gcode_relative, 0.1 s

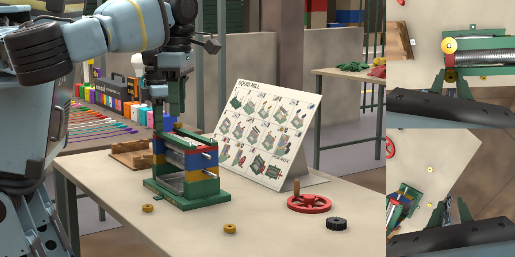R 397 -357 315, -1 0 -100, -26 -97 0, 30. L 332 69 184, 0 0 -100, 23 -97 0, 27. Base. Camera 421 -1522 544, 1 97 -23, 100 -1 -2

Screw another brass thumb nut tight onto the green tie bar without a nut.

T2 G91 G1 X0.1 Y0.8 Z0.0 A0.3 B-0.4 C-11.3 S0.0
